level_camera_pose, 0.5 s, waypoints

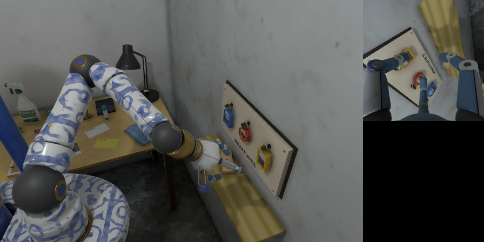R 113 595 533, 66 71 26, -65 36 68, 71, tips 0 -44 147, 38 22 146, -38 22 146. Base. Camera 820, -3 62 79, 100 4 0
R528649383566571526435536568071t500500500i500500500m500500500 B500500500

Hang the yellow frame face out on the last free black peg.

R525649382566571526435535567072
